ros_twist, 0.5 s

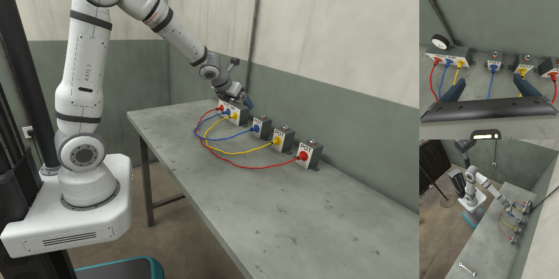R 600 207 184, 65 31 -69, 48 -88 5, 110. Base. Camera 242 -630 494, 25 85 -47, 97 -26 5

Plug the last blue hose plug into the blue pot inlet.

finished: true
